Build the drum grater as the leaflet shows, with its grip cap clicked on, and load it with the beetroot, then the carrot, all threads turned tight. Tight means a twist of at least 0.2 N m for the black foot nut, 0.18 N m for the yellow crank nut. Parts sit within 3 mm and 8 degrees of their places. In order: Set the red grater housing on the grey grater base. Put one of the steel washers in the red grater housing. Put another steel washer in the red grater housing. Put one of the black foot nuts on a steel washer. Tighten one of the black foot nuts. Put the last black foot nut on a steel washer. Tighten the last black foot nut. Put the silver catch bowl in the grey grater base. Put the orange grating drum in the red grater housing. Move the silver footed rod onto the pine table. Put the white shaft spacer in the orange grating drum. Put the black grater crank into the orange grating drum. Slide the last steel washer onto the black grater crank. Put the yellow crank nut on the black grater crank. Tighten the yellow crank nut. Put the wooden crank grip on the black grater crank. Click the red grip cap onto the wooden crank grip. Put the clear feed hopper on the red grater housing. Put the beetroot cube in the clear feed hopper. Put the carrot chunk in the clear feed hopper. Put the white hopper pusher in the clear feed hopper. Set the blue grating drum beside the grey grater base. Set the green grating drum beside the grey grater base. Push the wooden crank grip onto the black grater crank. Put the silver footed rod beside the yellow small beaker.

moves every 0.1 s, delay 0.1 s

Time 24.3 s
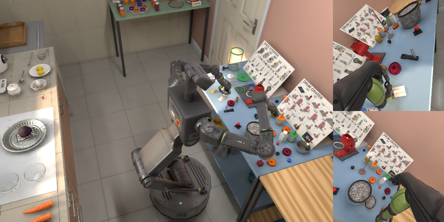C546 R649818549500600500592500538096t515488623i521606624m504606625r487607622l472604602e627800468 L612878659500600500406500535003t518467606i518443608m506456568r490459561l478460556e516830682

L513494496500481500500
L514495496500481500500
L516496496500481500500
L516498496500481500500
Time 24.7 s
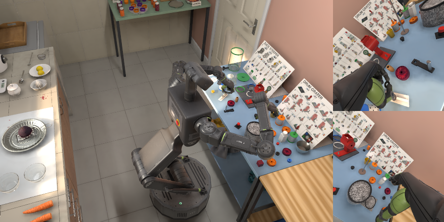C546 R649818549500600500592500538096t515488623i521606624m504606625r487607622l472604602e626800468 L618876658500600500400500507003t518467606i518443608m506456568r490459561l478460556e522833681

L516499495501481500500
L516499495501481499500
L517499496500481499500
L516500496500481500500
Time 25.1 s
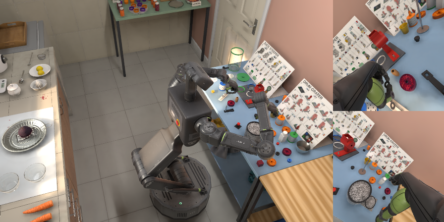C546 R649818549500600500592500538096t515488623i521606624m504606625r487607622l472604602e626800468 L625876656500600500402500479003t518467606i518443608m506456568r490459561l478460556e531837678

L516499496500482500500e526505490
L516499496501482500500e527504489
L516499496501481500500
L516499495500481500500
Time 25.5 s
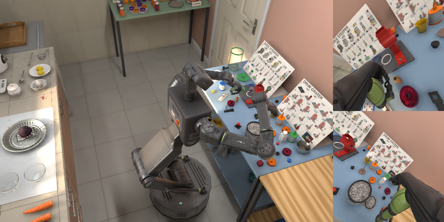C546 R649818549500600500592500538096t515488623i521606624m504606625r487607622l472604602e626800468 L632876655499600501412500453003t518467606i518443608m506456568r490459561l478460556e543840673

L517498496500481499500
L516499496501482500500
L516499496501482500500
L516499496500481500500
